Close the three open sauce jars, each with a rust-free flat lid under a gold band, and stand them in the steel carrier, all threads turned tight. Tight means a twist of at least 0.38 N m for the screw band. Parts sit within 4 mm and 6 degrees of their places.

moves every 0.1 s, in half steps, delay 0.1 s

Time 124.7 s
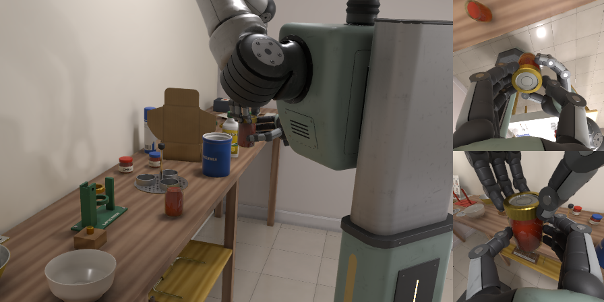C517 R520586591404521482482500598047t500466645i523531646m500531646r477531646e665568595 L518572592500600497560503580046t500530644i523476646m500466647r477475646e481467534

Rt500526491i500489498m500488498r500488498 L501496496501500498500
Rt500509498i500496500m500496500r500496500 L501496496500494500500
Rt500499500i500501500m500500501r500500501 L500498497500492500500
Rm500501500r500501500 L500498497501492498500
Ri500501500m500501500r500501500 L500498497501496498500
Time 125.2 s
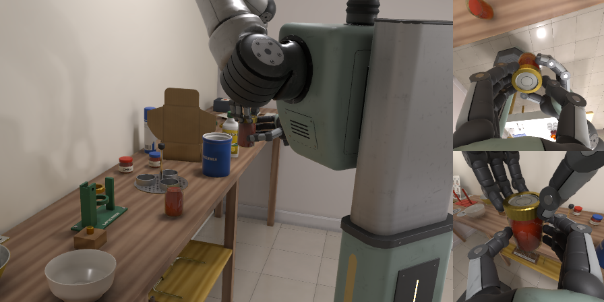C517 R520586591404521482481500598050t500464645i523531646m500531646r477531646e665568595 L518572592500600497555503583046t500530644i523476646m500466647r477475646e481467534

Rt500501500i500501500m500501500r500501500
Rt500498500i500503500m500503500r500503500
Rt500494500i500507500m500508500r500508500 L498496496
Rt500489500i500510500m500511500r500511500 L491496495500500500500i500512497r500515496
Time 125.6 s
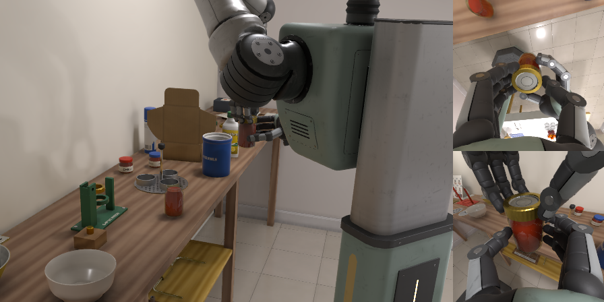C517 R520586591404521480480500598054t500463645i523534646m500534646r477534646e664568596 L518572592500600497554502584046t500530644i523477646m500466647r477475646e480468534

Rt500488500i500512500m500512500r500512500 L481496495e496494492
Rt500492500 L465496492
L451494491
L432492498
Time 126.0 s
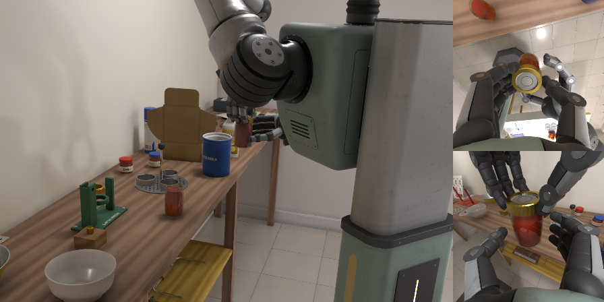C517 R520586591404521480479500598075t500452645i523545646m500545646r477545646e664568596 L514572591500600497554503584046t500530644i523477646m500466647r477474646e478467532

L418492508
L408498521500498500500
L406508529502494501500e467532506
L407528532502490501500e453556516
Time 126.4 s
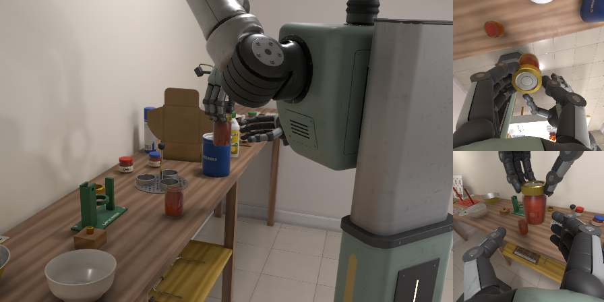C517 R520586591404521480479500598078t500451645i523547646m500547646r477547646e664568596 L495572594500600497553502585046t500530644i523477646m500466647r477474646e470470529

L411546530502488501500e451570522
L412558529502484501500e454578525
L415564528504482501500e461578522
L419566527504482501500e474570523
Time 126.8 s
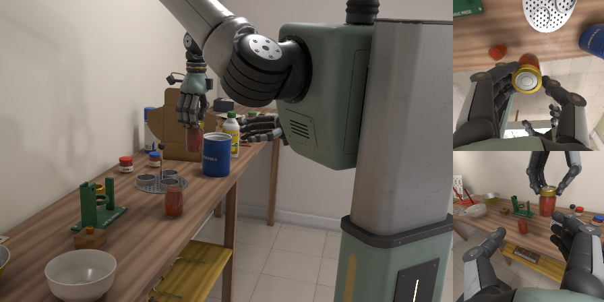C517 R520586591404521480480500598078t500451645i523547646m500547646r477547646e665567596 L477581601500600498545502589046t500530644i523477646m500466647r477475646e462482533

L422566526503484503500e480574525
L437564523503488503500e488568524
L453562516503490500500e490562518
L472548508503494500500e493552515
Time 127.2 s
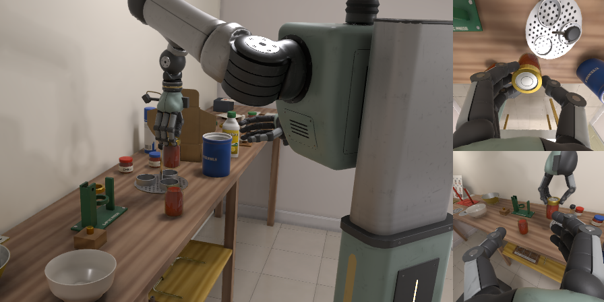C517 R520586591404521480480500598078t500451645i523547646m500547646r477547646e665568596 L460597607500600499534501594046t500530644i523477646m500466647r477474646e457498537

L487528503502496501500e498534512
L498512499
L501500498
hold
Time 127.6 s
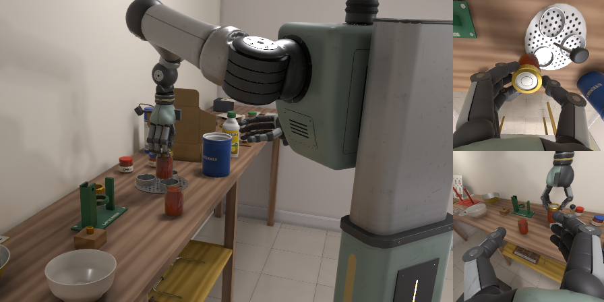C517 R520586591404521480480500598078t500451645i523547646m500547646r477547646e665567596 L456605609500600500531500595046t500530644i523477646m500466647r477474646e455505539

hold
hold
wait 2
L503492497
hold
